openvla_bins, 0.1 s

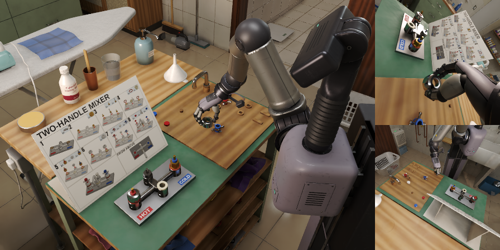R 73 -15 1297, 1 74 67, -99 10 -9, 37, tips 12 14 104, 20 63 105, 5 64 105, -8 36 47. Base. Camera 1000, -1 -74 -67

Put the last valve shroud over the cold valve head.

115 137 117 128 128 127 68 128 128 128 128 128 128 128 128 128 128 128 128 128 128 128
